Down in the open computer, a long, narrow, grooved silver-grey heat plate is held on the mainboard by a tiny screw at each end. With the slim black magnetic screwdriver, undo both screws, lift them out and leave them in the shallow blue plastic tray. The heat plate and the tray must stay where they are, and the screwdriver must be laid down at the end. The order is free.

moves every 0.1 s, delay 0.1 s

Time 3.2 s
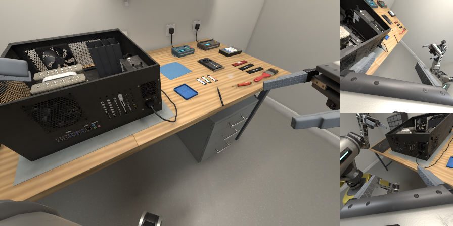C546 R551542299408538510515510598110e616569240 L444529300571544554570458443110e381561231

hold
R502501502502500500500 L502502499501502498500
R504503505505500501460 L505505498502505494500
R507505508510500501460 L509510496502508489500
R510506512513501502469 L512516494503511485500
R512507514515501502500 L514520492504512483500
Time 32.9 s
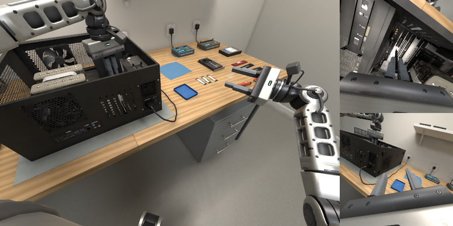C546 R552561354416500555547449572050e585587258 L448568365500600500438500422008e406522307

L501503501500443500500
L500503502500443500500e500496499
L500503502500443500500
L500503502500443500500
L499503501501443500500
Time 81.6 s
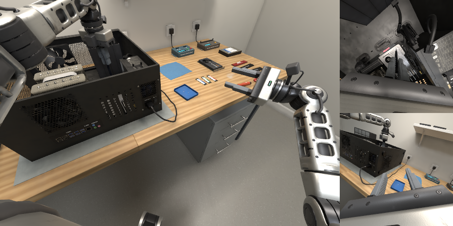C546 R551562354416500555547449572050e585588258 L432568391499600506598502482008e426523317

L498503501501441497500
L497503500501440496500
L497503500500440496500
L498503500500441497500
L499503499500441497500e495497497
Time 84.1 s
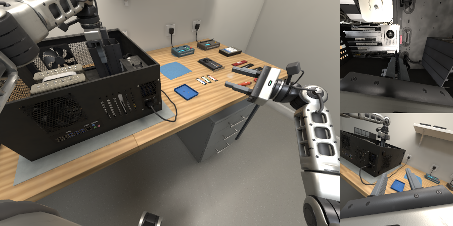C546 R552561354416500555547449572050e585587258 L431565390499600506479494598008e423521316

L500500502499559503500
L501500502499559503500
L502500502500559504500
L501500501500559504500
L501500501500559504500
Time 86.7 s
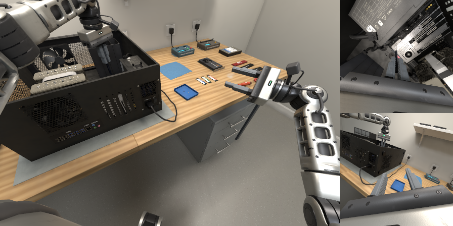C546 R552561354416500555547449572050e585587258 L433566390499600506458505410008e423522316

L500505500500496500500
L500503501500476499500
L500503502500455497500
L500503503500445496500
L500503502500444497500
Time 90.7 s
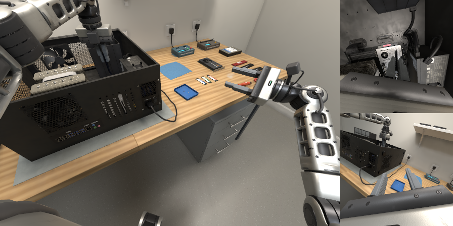C546 R552561354416500555547449572050e585587258 L432565391499600507600501503008e426521316

L501500500499559503500
L502500499500559504500
L501500498500559504500
L501499498499559503500
L502500498499559503500
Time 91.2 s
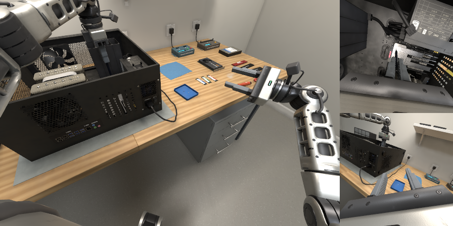C546 R552561354416500555547449572050e585587258 L433565391499600507555506417008e425521316

L501500498500558504500
L499500498500558504500
L499500498499557503500
L500500498499547502500
L499500499500534502500
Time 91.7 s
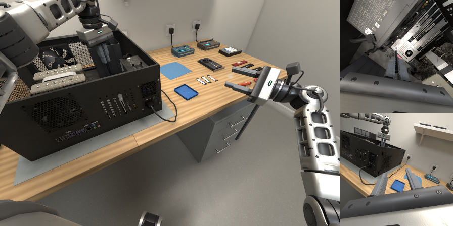C546 R552561354416500555547449572050e585587258 L433565389500600506443505418008e423522316

L499500500500519501500
L500500500
hold
hold
hold
L499504501
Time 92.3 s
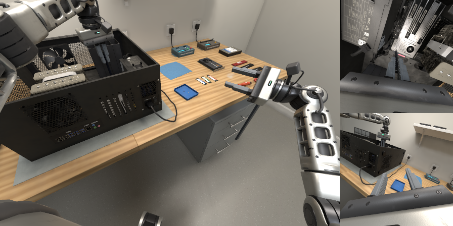C546 R552561354416500555547449572050e585587258 L433565389500600506425504434008e423522316

L499508501
L500508501
L500505500500496500500
L501504501500476499500
L501504502500455498500
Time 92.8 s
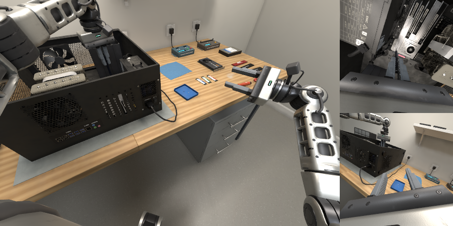C546 R552561354416500555547449572050e585587258 L432568390500600506426504433008e423523316

L501504502500446497500
L500504502501444496500
L499504503501443496500
L499504503500442496500
L499504503500442497500
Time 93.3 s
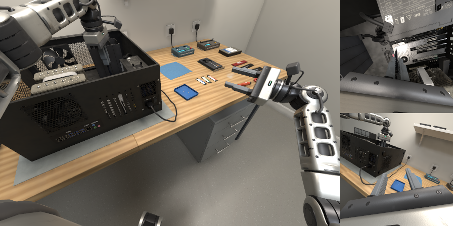C546 R552561354416500555547449572050e585588258 L433568391500600506514506401008e424523316

L498504502500443497500
L498504502500443497500
L497504502500443497500
L497504501500443497500
L497504501501443497500
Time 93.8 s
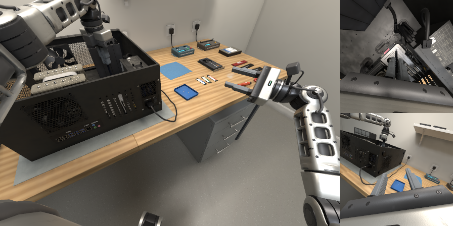C546 R551561354416500555548449572050e585588258 L432567391500600506594502466008e426523317

L497504500501443497500
L497504500500443497500
L497504500500443497500
L498504499500443497500
L498504499500442497500
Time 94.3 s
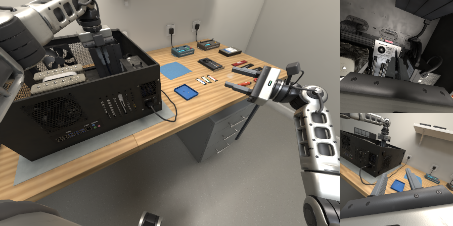C546 R551561354416500555548449572050e585587258 L431567391500600506575496566008e425523317

L498504499500442497500
L499504498500443497500
L499504498500443497500e495499498
L500504498499443497500e499497499
L500504499499443497500
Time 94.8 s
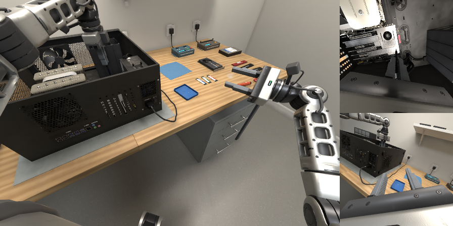C546 R552561354416500555547449572050e585588258 L431567390500600507478493597008e422523316

L501504499500443497500
L501504499500447497500
L500504499500466498500
hold
hold
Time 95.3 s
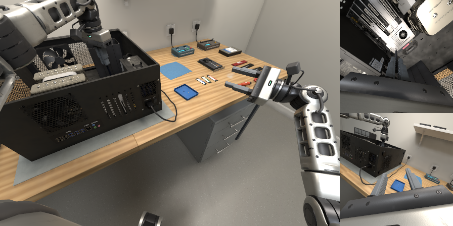C546 R551561354416500555548449572050e585587258 L431567390499600507409496541008e421522315

hold
L499498500
L499493500499504500500
L499493500499524501500
L499496500500546503500
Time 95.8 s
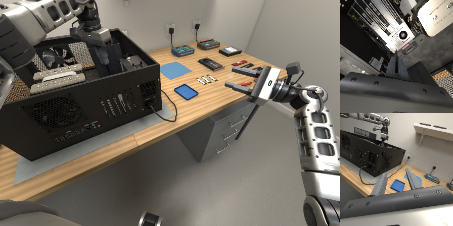C546 R552561354416500555547450572050e585587258 L431567389499600506408497540008e422522315

L499499501500557504500
L499499502500559504500
L500500502499559504500
L500500502499559504500
L500500502500558503500
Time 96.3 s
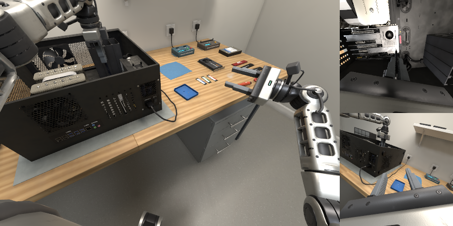C546 R552561354416500555547449572050e585587258 L431565390499600506487494599008e424521316

L500500502500558503500
L501500502500559504500
L502500502500559504500
L501500502500559504500
L501500501499559503500
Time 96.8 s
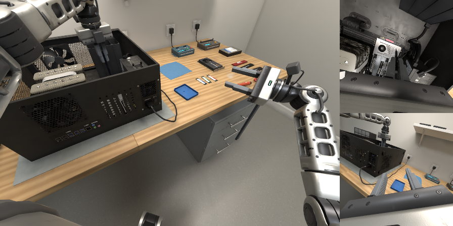C546 R552561354416500555547449572050e585587258 L431565391499600506577497564008e426521316

L502500500499559503500
L503500500500559504500
L502500499500559504500
L502500499500559503500
L502500499499558503500
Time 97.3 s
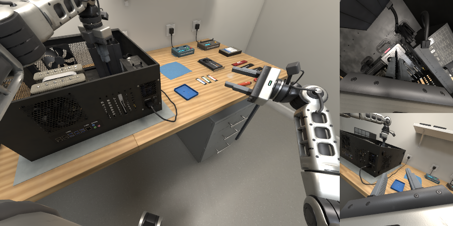C546 R552561354416500555547449572050e585587258 L432565391499600506591504458008e426521317

L501500498499558504500
L501500498500559504500
L500500498500557503500
L500500498499547502500
L500500498499534502500
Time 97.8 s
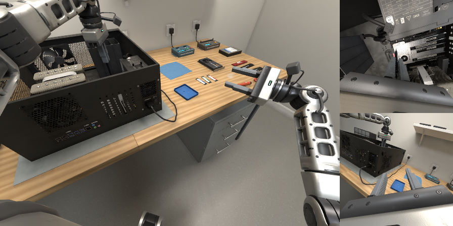C546 R552561354416500555547449572050e585587258 L433565390499600507492507401008e424521316

L500500499500518501500
L499500500
hold
hold
hold
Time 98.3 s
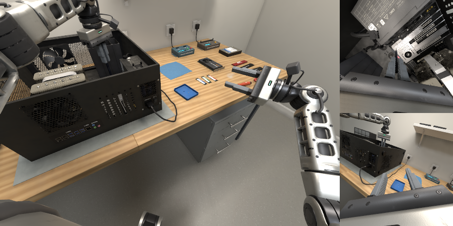C546 R552561354416500555547449572050e585587258 L433565390500600506461506408008e423522316

L500504500
L501507500
L500507501
L500505501500497500500
L500504501500477499500
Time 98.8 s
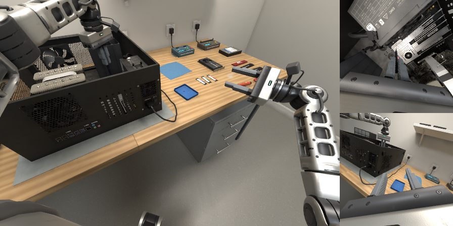C546 R552561354416500555547449572050e585587258 L433567390500600506462506408008e423523316

L500504502500455498500
L500504502500446497500
L499504502500444496500
L499504502500443496500
L499504502500443497500
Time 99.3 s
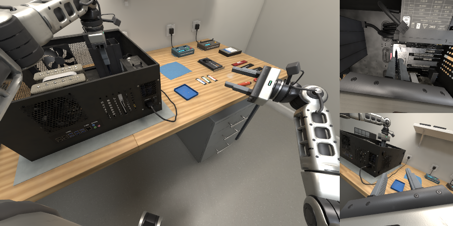C546 R552561354416500555547449572050e585587258 L433567391500600506546506411008e425523316

L499504502500444497500
L498504502500444497500
L497504501500443497500
L497504501500443497500
L497504500501444497500
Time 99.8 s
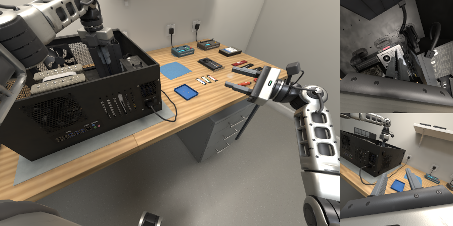C546 R551561354416500555548449572050e585587258 L432567391499600506600501497008e426523317

L497504500500444497500
L497504499500443497500
L498504499500443497500
L498504499500443497500
L499504498500443497500
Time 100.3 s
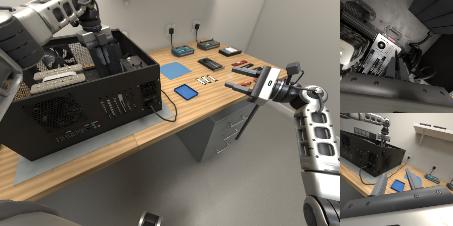C546 R551561354416500555547449572050e585587258 L431567391500600506560495580008e424523316

L499504498500444497500
L499504498500444496500e495498499
L500504498500443496500
L501504498499447497500
L500504499499467498500
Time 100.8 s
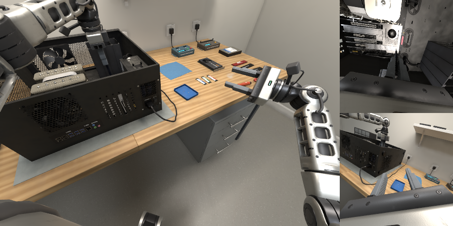C546 R551561354416500555547449572050e585587258 L431567390499600507450494586008e422522315

L500504500
hold
hold
L500498499
L500493499499504500500
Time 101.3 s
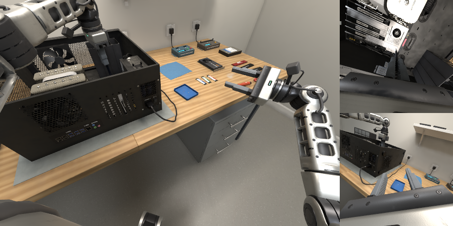C546 R551561354416500555547449572050e585587258 L431567390499600506434495575008e422522315

L499492501500524502500
L500496502500547503500
L499500502500557503500
L499500502500558504500
L500499502500558504500
